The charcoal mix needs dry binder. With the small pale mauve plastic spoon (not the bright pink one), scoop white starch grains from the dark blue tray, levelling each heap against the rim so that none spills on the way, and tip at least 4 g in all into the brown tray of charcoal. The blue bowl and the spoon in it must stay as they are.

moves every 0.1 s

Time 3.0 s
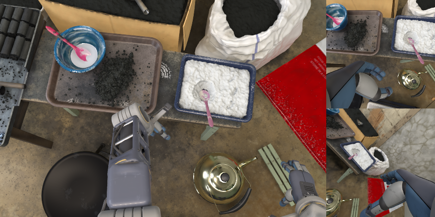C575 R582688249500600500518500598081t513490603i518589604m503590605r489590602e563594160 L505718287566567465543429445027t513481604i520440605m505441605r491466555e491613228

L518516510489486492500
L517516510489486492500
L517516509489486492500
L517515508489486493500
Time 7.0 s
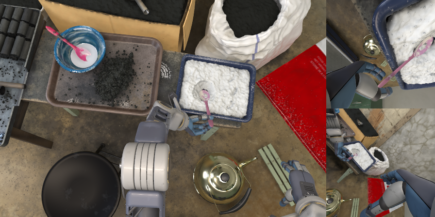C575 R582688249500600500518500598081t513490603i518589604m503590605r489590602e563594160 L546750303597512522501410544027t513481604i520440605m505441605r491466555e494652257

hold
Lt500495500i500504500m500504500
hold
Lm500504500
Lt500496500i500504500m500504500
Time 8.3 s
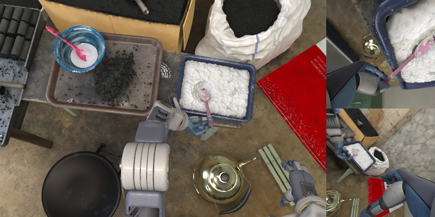C575 R582688249500600500518500598081t513490603i518589604m503590605r489590602e563594160 L546750303597512522501410544003t513469604i520453605m505454605r491466555e494652257

Lt500501500i500505500m500500499
Lt500497499i500501500m500502499
Lt501489496i499503498m500505497r500500499
Lt501482493i498505497m499507496r500500497
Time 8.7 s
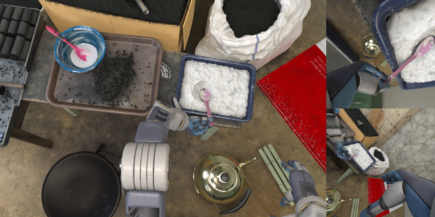C575 R582688249500600500518500598081t513490603i518589604m503590605r489590602e563594160 L546750303597512522501410544001t513468605i520455605m505455605r491466555e494652257

L501496500t502482493i498507497m499508496
L503491499500499500500
L506483499499497500500r500500498
L509474500498496499500r500500498
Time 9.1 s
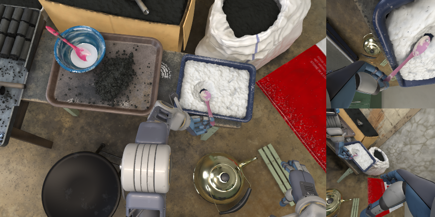C575 R582688249500600500518500598081t513490603i518589604m503590605r489590602e563594160 L546747303597512523501410544000t513467604i520454605m505456605r491466552e495649256

L515468501496494499500t501484494r500500498
L523467501494491499500
L529471503492489498500r500499498
L530478505490488497500
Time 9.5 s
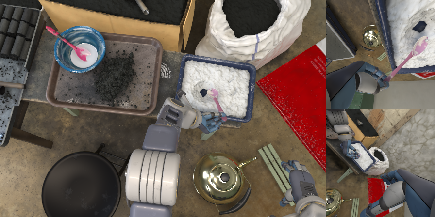C575 R582688249500600500518500598081t513490603i518589604m503590605r489590602e563594160 L556733305593512534492414551000t513466604i520454605m505456605r491466550e499640251

L529484506488487497500
L527485508488487496500r500499498
L526485509488488495500
L524486510489488495500
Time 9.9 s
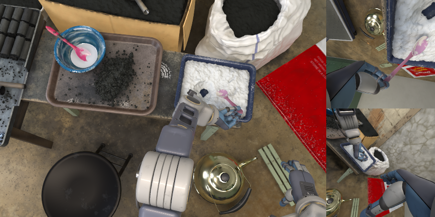C575 R582688249500600500518500598081t513490603i518589604m503590605r489590602e563594160 L566728308587514547479424561000t513466604i520454605m505456605r491465548e505638250

L521487511489488494500
L518487512489489494500
L515489510490490494500
L512491507493492495500
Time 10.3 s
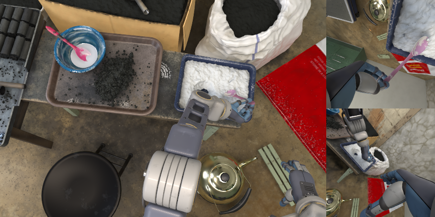C575 R582688249500600500518500598081t513490603i518589604m503590605r489590602e563594160 L575722314579517560461439569000t513466604i520454605m505456605r491464547e508639250

L507494505496495497500
hold
hold
hold
hold
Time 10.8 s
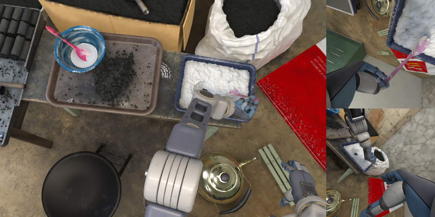C575 R582688249500600500518500598081t513490603i518589604m503590605r489590602e563594160 L577721316576517562456442569000t513466604i520454605m505456605r491464547e508640250

hold
L498503501499500500500t501481492i498510496m499510495r500499500
L497508504498499499500t502472484i497515492m499515491
L495513506498499500500t503470482i496517491m499516490
L495516506t504469482
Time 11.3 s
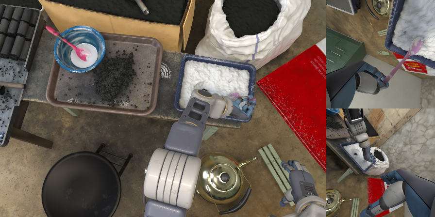C575 R582688249500600500518500598081t513490603i518589604m503590605r489590602e563594160 L576724317576517563455444570000t513466604i517454605m504457605r491464547e508643252

L497518504502500503500t503470483i499518491
L499520502504500505500
L501521500507501508500
L501523500509501509500
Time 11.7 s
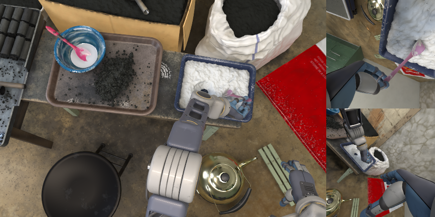C575 R582688249500600500518500598081t513490603i518589604m503590605r489590602e563594160 L575733319575520563460437567000t513466604i519455605m505457605r491464547e509647254

L502521499509502511500
L501520500509502512500t503469482i497516492
L501518501509502511500
L500516501508502510500
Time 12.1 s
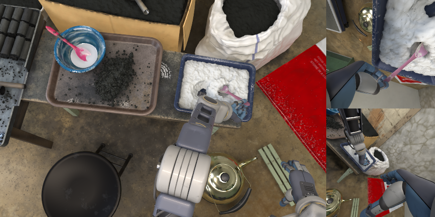C575 R582688249500600500518500598081t513490603i518589604m503590605r489590602e563594160 L576743319574523564473424559000t512466604i518455605m505456605r491464547e514649254

L498511503506501508500
L497507504505501506500
L496505503506500505500
L498504501508500505500
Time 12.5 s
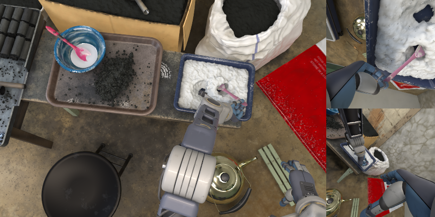C575 R582688249500600500518500598081t513490603i518589604m503590605r489590602e563594160 L575747320572525565482416552000t512466604i518455605m505456605r491464547e516651254

L499501500508500505500e502497498
L499497500508500504500
L499495498509500504500
L499494498510500504500
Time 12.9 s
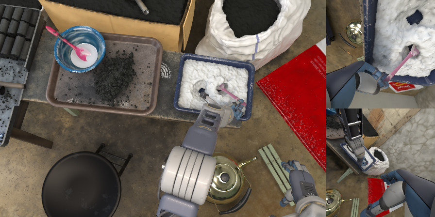C575 R582688249500600500518500598081t513490603i518589604m503590605r489590602e563594160 L574746321570521568488410541000t513466604i518455605m505457605r491464547e516649253

L500494496511501505500
L502494495512501505500
L502493495513501505500
L501492497513500505500
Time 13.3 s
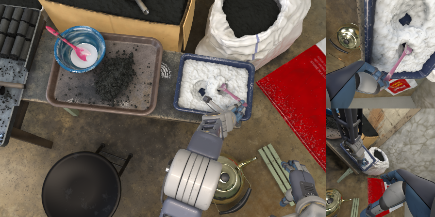C575 R582688249500600500518500598081t513490603i518589604m503590605r489590602e563594160 L575744319570515570495403525000t514466604i518454605m505458604r491464547e519645250

L500493498512500504500
L500493499509500503500t500470483i498518491m499513492
L500495499505499502500
hold
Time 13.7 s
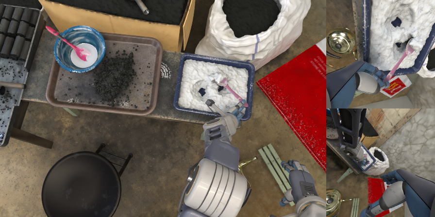C575 R582688249500600500518500598081t513490603i518589604m503590605r489590602e563594160 L575742319569509572500401513000t515466604i519454605m505458604r491464547e529643245

L500499500501500500500
hold
L500499499
hold
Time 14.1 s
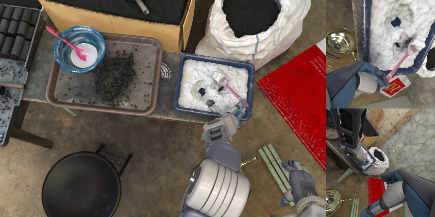C575 R582688249500600500518500598081t513490603i518589604m503590605r489590602e563594160 L575742319569508572500401512000t514466604i520454605m505458604r491464547e529643245

hold
hold
Lt499469483i496517492
hold
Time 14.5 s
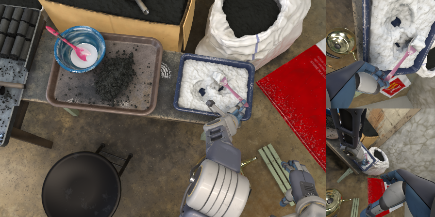C575 R582688249500600500518500598081t513490603i518589604m503590605r489590602e563594160 L575742319569508572500401512000t514466604i520454605m505458605r491464547e529643245

hold
Lt500469482i496515492
hold
hold
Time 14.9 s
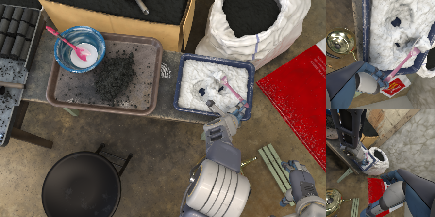C575 R582688249500600500518500598081t513490603i518589604m503590605r489590602e563594160 L575742319569508572500401512000t513467604i519455605m505457605r491464547e529643245

hold
Li498516492
hold
hold
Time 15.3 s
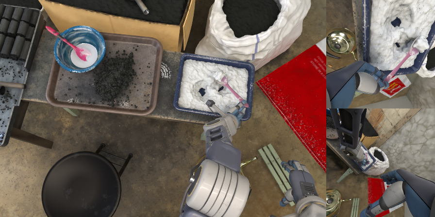C575 R582688249500600500518500598081t513490603i518589604m503590605r489590602e563594160 L575742319569508572500401512000t513466604i519455605m504457605r491464547e529643245

hold
hold
hold
L498499504500496499500
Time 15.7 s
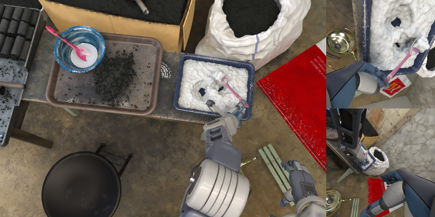C575 R582688249500600500518500598081t513490603i518589604m503590605r489590602e563594160 L575742319569508572500401512000t513466604i519455605m504457605r491464547e529643245

L495500509501492497500t499473486i498513494m499512492
L492500515502488495500t498477489i498512495m500511494
L489500520503485494500t497479490i499511495m499510494
L486500522503483492500t497481492m499509495
